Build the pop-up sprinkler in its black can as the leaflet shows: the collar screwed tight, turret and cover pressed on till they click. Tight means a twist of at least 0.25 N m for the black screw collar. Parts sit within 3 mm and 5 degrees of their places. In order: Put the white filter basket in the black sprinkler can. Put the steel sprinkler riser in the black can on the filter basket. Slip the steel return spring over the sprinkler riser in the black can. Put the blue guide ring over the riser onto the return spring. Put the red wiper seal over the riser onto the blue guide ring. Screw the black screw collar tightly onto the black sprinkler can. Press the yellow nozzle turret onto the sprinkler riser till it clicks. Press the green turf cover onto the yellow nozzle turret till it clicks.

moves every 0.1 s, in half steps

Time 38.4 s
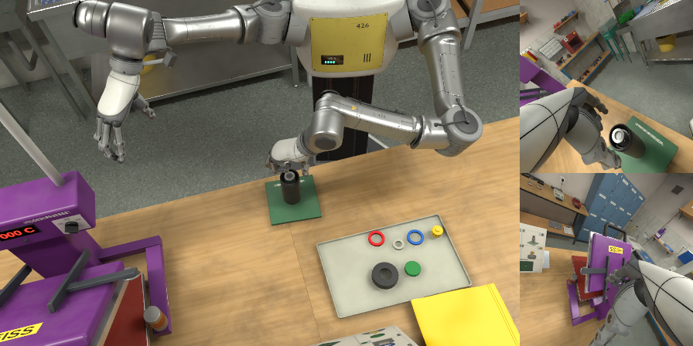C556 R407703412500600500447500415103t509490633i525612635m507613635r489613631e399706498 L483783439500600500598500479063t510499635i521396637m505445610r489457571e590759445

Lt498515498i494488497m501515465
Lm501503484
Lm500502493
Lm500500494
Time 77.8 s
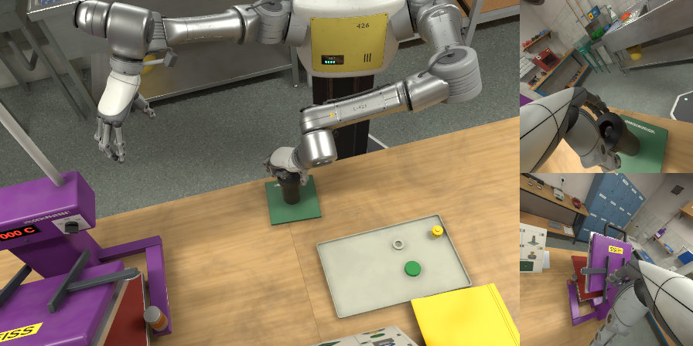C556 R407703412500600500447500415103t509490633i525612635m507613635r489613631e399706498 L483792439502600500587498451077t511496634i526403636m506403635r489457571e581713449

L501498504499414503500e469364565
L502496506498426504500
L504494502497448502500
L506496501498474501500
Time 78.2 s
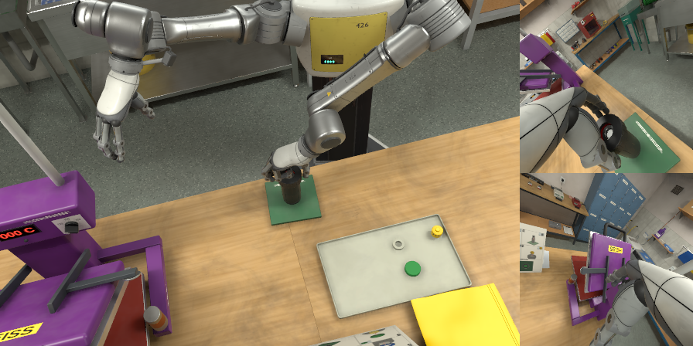C556 R406703412500600500447500415103t509490633i525612635m507613635r489613631e399706498 L483792440500600500600500504077t511496634i526403636m506403635r489457571e571686464

hold
hold
hold
hold
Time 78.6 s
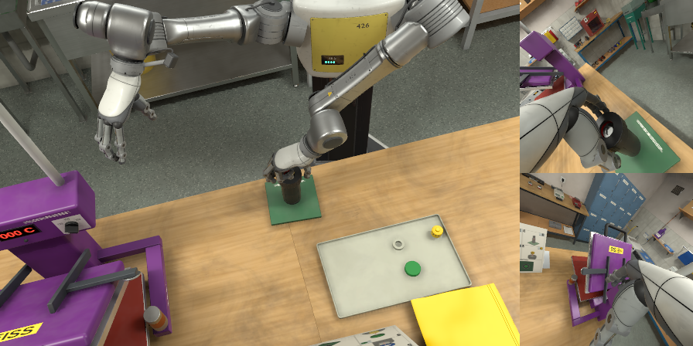C556 R407703411500600500447500415103t509490633i525612635m507613635r489613631e399706497 L483792439500600500600500505077t511496634i526403636m506403635r489457571e570685466

hold
L499498506
L501498504
hold
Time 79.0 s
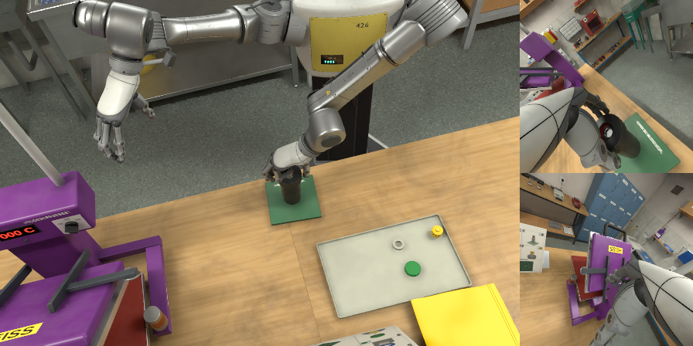C556 R407703412500600500447500415103t509490633i525612635m507613635r489613631e399706498 L483792440500600500600500505077t511496634i526403636m506403635r489457571e569685466

hold
hold
Lt500498500i500501500m500502500
L502498503498502501500t501495500i500505500m500505500
hold
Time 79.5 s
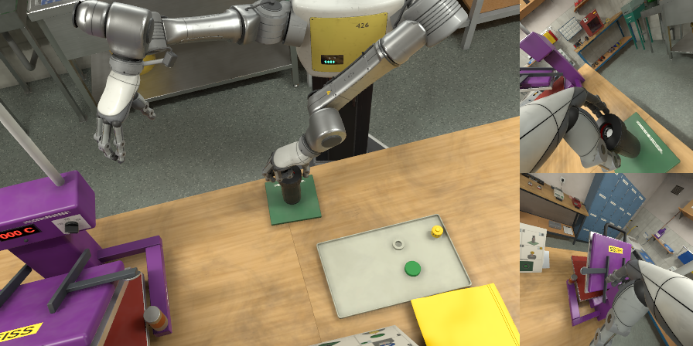C556 R407703412500600500447500415103t509490633i525612635m507613635r489613631e399706498 L483792440500600500600500505075t511495634i526403636m506404635r489457571e569684466

L504498502500504500500t501495500i500505500m500505500
Lt501495500i500505500m500505500
L501498502500504500500i500505500m500505500
L499500503500514500500t500501500i500505500m501501500
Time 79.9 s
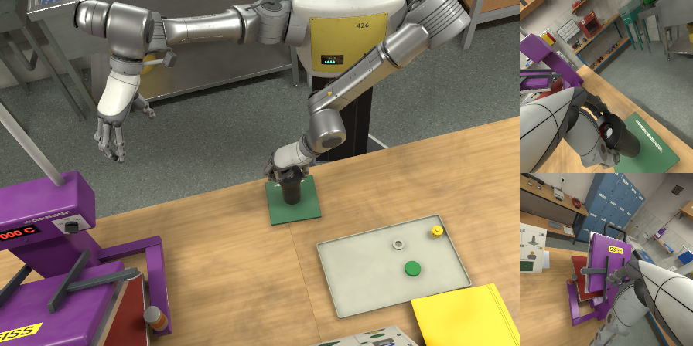C556 R407703412500600500447500415103t509490633i525612635m507613635r489613631e399706497 L483792440500600500600500502063t512490634i526411636m506411636r489457571e571686465

L501502504500532500500i500505500
L502502503500560500500t501485500i499505500m500505499r500500499e572632414
L503500498501586502500t502471496i499510498m499513497r500500497e555670414
L504498495501602502500t504459492i499515497m499517495
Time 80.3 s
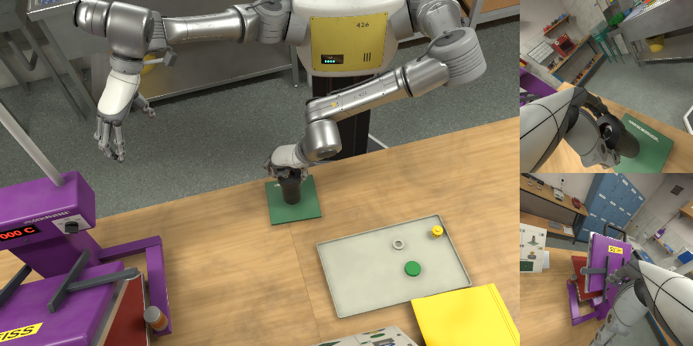C556 R407702412500600500447500415103t509490633i525612635m507613635r489613631e399706497 L483792440501600499593499463060t512490634i526415635m507413635r489457570e582708451

L501498497501610502500t503462492i498516497r500500497e453638464
L497498499503614501500t503463492i498520497m500520495r500500497e408596490
L496498501502614499500t503464492r500500497
L494498502500614500500t503463492m499521495r500500497e371548524
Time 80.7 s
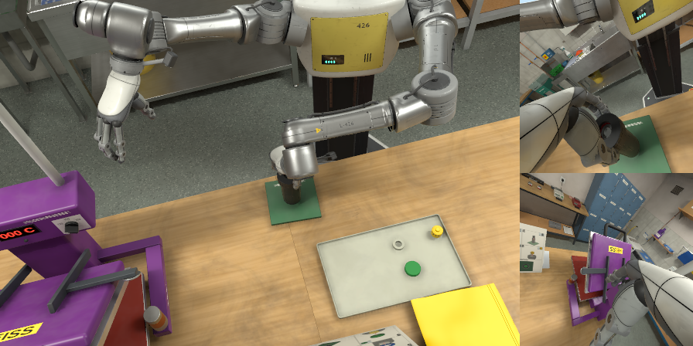C556 R407703412500600500447500415103t509490633i525612635m507613635r489613631e399706498 L484792440500600499537499407059t512488634i527414635m508412635r489457566e569729447

L495498503500612500500t503462491i497518497m498519495r500499497
L496498505501614497500t503462491r500499497e372522547
L495498506501612497500t503462491r500499497e385500555
L494498509499598498500t503462491e410478550
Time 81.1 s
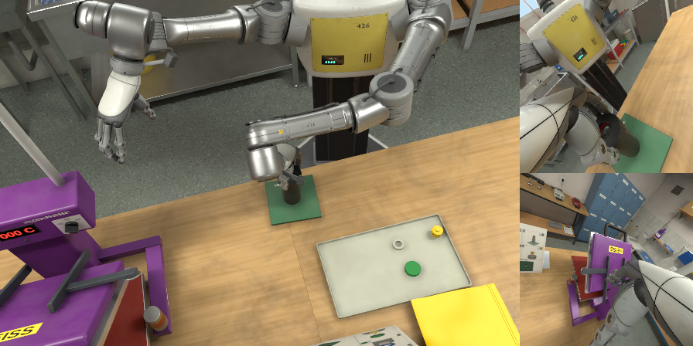C556 R407703411500600500447500415103t509490633i525612635m507613635r489613631e399706498 L484793439499600500458500409059t512487634i527413635m507411635r489456562e546733455

L495496511499576498500t503463491r500499498e438482538
L497496509499546498500t503462491e463494523
Lt503462491r500498499e475502513
Lt503463491
